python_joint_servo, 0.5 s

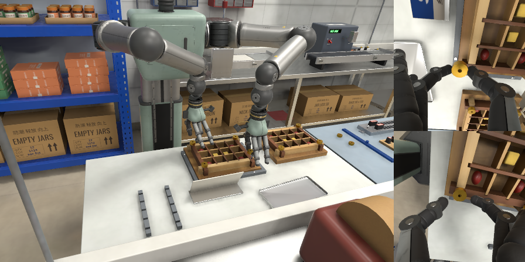R joints 98 -12 -112 119 -66 -4 -158, 259 75 103, 0 -1 -100, 96 29 0, 36, tips 0 -28 145, 23 102 129, 0 26 147, -23 101 131. L joints 99 51 -113 116 -72 -2 156, 456 254 126, 0 -1 -100, -100 -3 0, 21, tips 0 21 145, 23 -87 141, 0 -18 146, -23 -79 145. Torso joints 782. Base. Camera 1214 -246 713, -82 29 -50, 31 95 4
right.servo_j([1.716, -0.212, -1.953, 2.080, -1.146, -0.068, -2.758])
right.gripper.move(0.036)
right.move_thumb(0.000, -0.028, 0.145)
right.move_index(0.023, 0.102, 0.129)
right.move_middle(0.000, 0.026, 0.147)
right.move_ring(-0.023, 0.101, 0.131)
left.servo_j([1.721, 0.887, -1.969, 2.030, -1.262, -0.038, 2.716])
left.gripper.move(0.021)
left.move_thumb(0.000, 0.021, 0.145)
left.move_index(0.023, -0.087, 0.141)
left.move_middle(0.000, -0.018, 0.146)
left.move_ring(-0.023, -0.079, 0.145)
torso.move(0.782)
base.move(0.000, 0.000, 0.000)

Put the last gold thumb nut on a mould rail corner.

right.servo_j([1.716, -0.210, -1.954, 2.081, -1.145, -0.068, -2.760])
right.move_thumb(0.000, -0.027, 0.145)
right.move_ring(-0.023, 0.104, 0.128)
left.servo_j([1.638, 0.991, -2.000, 2.088, -1.223, -0.152, 2.863])
left.gripper.move(0.006)
left.move_thumb(0.000, 0.012, 0.142)
left.move_middle(0.000, -0.007, 0.142)
